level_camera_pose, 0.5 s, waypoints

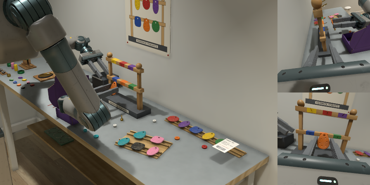R -143 700 1679, 77 -3 64, 64 0 -77, 49. L -200 699 1865, 56 50 -66, -76 0 -64, 42. Base. Camera 826, -1 40 92, 100 2 0
R464675670577497564564500423049 L450675716556550434424500436042 B500500500

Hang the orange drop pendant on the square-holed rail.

R466676672577497564564500423043
